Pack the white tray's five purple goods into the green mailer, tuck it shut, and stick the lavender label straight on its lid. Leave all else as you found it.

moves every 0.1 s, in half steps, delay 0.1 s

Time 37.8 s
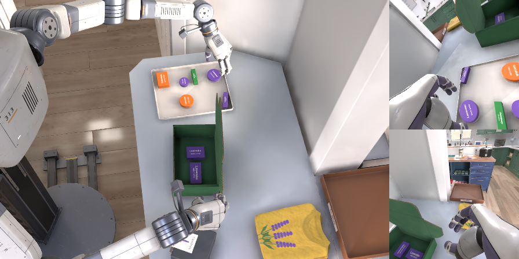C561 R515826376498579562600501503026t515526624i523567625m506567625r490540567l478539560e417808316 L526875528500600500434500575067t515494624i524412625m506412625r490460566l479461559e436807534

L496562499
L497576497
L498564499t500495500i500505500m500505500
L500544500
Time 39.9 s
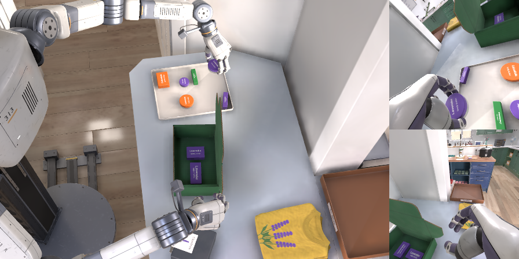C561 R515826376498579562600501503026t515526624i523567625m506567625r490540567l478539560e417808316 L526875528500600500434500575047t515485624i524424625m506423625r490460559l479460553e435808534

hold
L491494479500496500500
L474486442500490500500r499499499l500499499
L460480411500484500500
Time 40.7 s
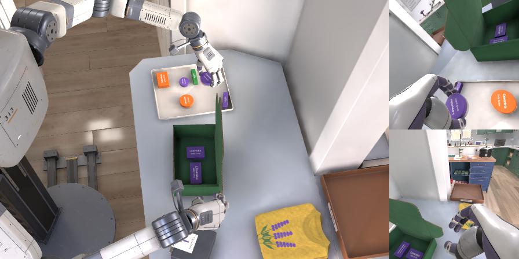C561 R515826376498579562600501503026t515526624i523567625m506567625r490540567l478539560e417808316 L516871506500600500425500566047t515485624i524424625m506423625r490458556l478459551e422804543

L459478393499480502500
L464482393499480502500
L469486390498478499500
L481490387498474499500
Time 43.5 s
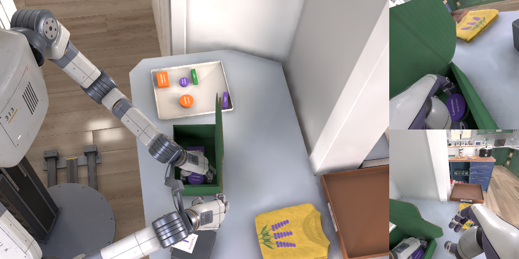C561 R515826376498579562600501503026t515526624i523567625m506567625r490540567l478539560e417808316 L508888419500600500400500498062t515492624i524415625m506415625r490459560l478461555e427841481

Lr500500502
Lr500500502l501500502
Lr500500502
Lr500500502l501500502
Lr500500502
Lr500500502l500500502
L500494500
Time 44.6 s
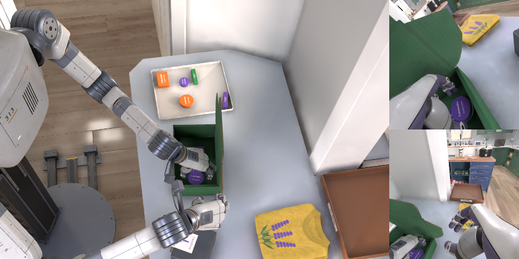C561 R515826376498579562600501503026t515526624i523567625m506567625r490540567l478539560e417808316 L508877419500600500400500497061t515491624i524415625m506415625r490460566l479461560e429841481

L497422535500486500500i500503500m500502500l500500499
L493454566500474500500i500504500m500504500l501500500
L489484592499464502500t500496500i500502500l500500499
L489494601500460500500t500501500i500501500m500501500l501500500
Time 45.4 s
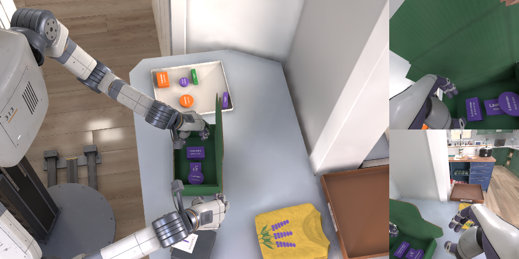C561 R515826376498579562600501503026t515526624i523567625m506567625r490540567l478539560e417808316 L505866450500600500410500456050t515485624i524421625m506421625r490460566l479461560e422841493

L490502606500458500500
L490504606500458500500
L488508605502458501500l500500499
L489510603502458501500
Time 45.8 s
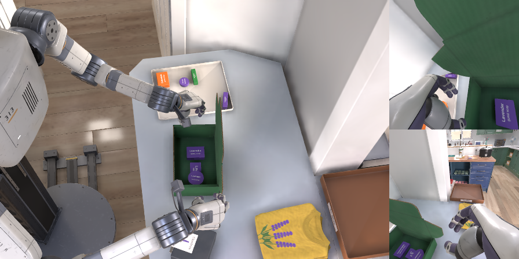C561 R515826376498579562600501503026t515526624i523567625m506567625r490540567l478539560e417808316 L503867471500600499426500432051t515487624i524420625m506420625r490460566l479461560e416841498

L489514603502460501500e481496525
L489516603500458500500e483496526
L489520603500458500500
L489520603500458500500
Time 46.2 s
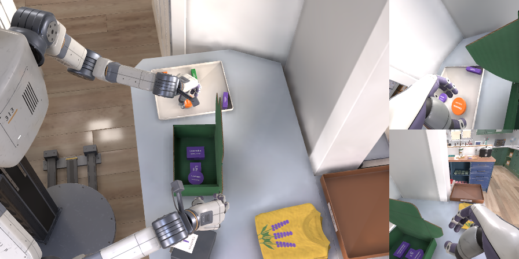C561 R515826376498579562600501503026t515526624i523567625m506567625r490540567l478539560e417808316 L501870491500600499448499415051t515487624i524420625m506420625r490460566l478461559e413841503

L489520603502458501500
L489520601502460501500
L489522603502458501500
L489522597500460500500e503494514
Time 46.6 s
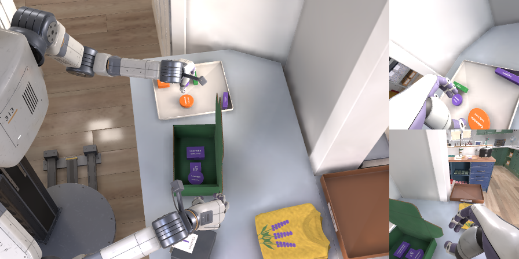C561 R515826376498579562600501503026t515526624i523567625m506567625r490540567l478539560e417808316 L499874511500600500474500404051t515487624i524420625m506420625r490460566l478461559e411840505

L493514566500474500500
hold
hold
L499500497502500501500
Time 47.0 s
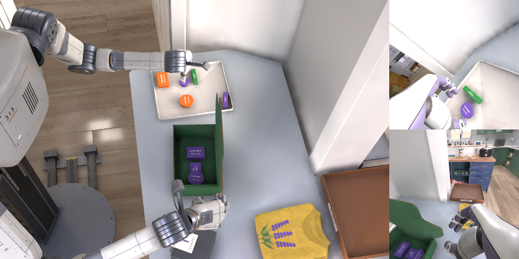C561 R515826376498579562600501503026t515526624i523567625m506567625r490540567l478539560e417808316 L498876520500600499485499401051t515487624i524420625m506420625r490460566l478461559e412839506

hold
hold
L501532503
L500562504
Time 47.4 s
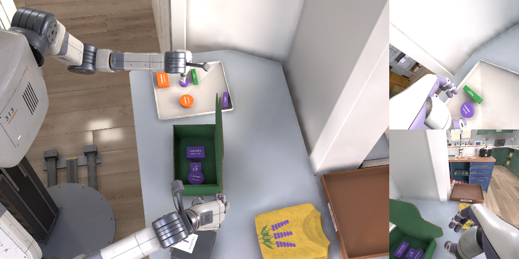C561 R515826376498579562600501503026t515526624i523567625m506567625r490540567l478539560e417808316 L498877520500600500485500401051t515487624i524420625m506420625r490460566l478461559e412840506

L499574504
L499562502t500495500i500505500m500505500
L500544500
L500528500t500495500i500505500m500505500
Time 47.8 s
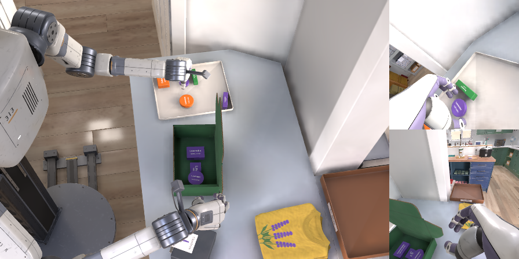C561 R515826376498579562600501503026t515526624i523567625m506567625r490540567l478539560e417808316 L498890520500600500485500401045t515483624i524424625m506424625r490460566l478461559e410841504

Lt500496500i500505500m500505500
L500504500t500496500i500505500m500505500
L500502500t500496500i500505500m500505500
Lt500496500i500505500m500505500
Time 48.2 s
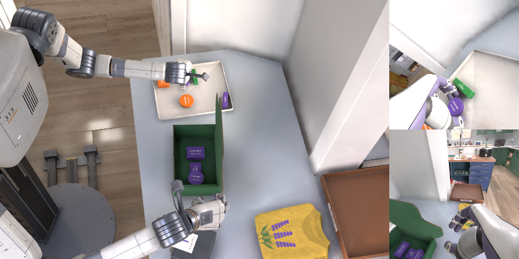C561 R515826376498579562600501503026t515526624i523567625m506567625r490540567l478539560e417808316 L498891520500600500485500401036t515480625i524430625m506429625r490460566l478461559e410841503

Lt500495500i500505500m500505500
Lt500499500i500505500m500500499
L500496500t500496499i500501499m500502499
L500488500t501490498i499503499m500504499r500500498l501500499
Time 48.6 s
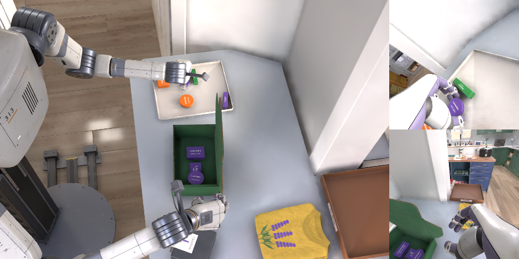C561 R515826376498579562600501503026t515526624i523567625m506567625r490540567l478539560e417808316 L498891520500600500485500401033t515480625i524433626m506430625r490460566l478461559e410841503

L500466500t501485497i499505498m500507498r500500497l501500497
L500442500t501489498i499505499m500506498e503492514
L500428500r500500497l501500497e506490517
L500430500r500500497l501499497e509492516
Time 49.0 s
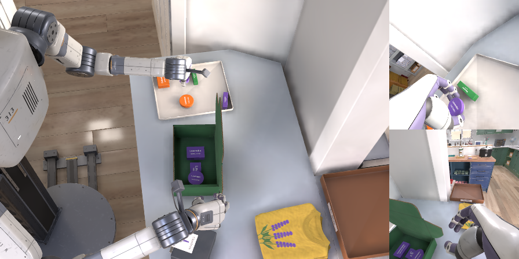C561 R515826376498579562600501503026t515526624i523567625m506567625r490540567l478539560e417808316 L498881520500600500485500401032t515479624i524433625m507431625r490460563l479461556e411840505

L500454500r500500497
hold
Lr500500497l500500498
hold
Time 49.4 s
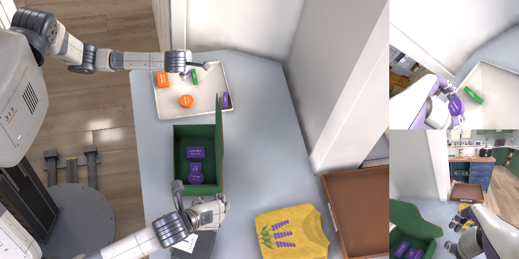C561 R515826376498579562600501503026t515526624i523567625m506567625r490540567l478539560e417808316 L498876520500600500485500401032t515479624i524433625m507431625r491460560l479460554e411839507

hold
L505492467500516500500t500489498r499499498l500499499
L510486433500530500500
L510482411500540500500
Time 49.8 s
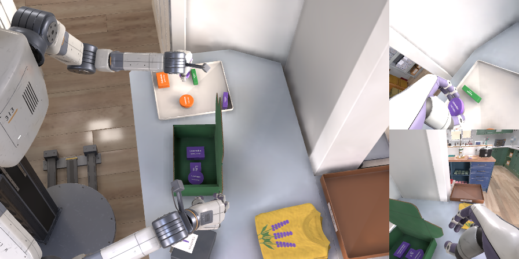C561 R515826376498579562600501503026t515526624i523567625m506567625r490540567l478539560e417808316 L498874515500600500476500403031t515479624i524433625m507431625r490460557l479459552e411840506

L511482409500540500500r500499499l500499499
L510482411500540500500e503500499
L512482412498540499500
L512482412498542499500r500498499
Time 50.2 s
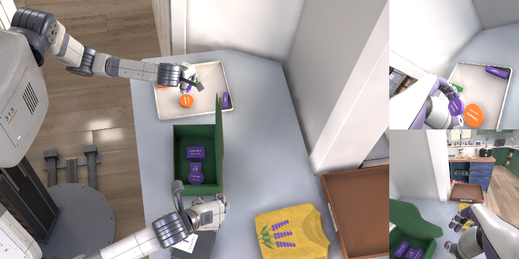C561 R515826376498579562600501503026t515526624i523567625m506567625r490540567l478539560e417808316 L500871497500600501451500413031t515479624i524433625m507431625r490459557l478459551e412840505

L511484409498542499500
L511484409500542500500
L511486409500540500500
L512488410500540500500e523498492
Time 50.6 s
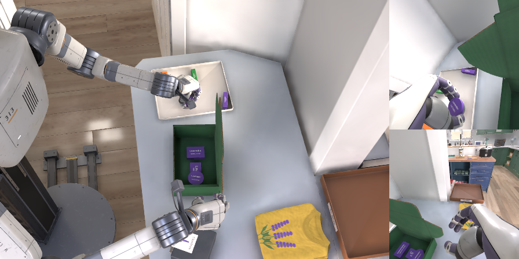C561 R515826376498579562600501503026t515526624i523567625m506567625r490540567l478539560e417808316 L502868480500600501428500430031t515479624i524433625m507431625r490457556l478458551e414840503

L510492411498540499500
L512492412498542499500
L510496411499542502500t500488498i499505499
L511498409500540500500
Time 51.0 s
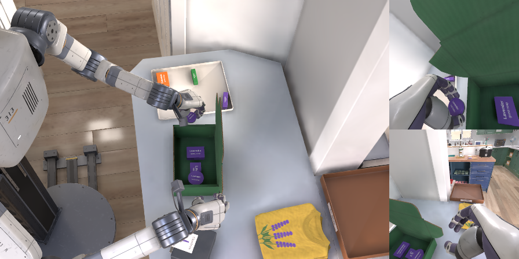C561 R515826376498579562600501503026t515526624i523567625m506567625r490540567l478539560e417808316 L504866462500600500412500453031t515479624i524433625m507431625r490457556l478458551e419840500

L511500409500540500500
L512500410498540499500
L512500410498540499500
L510504411498540499500
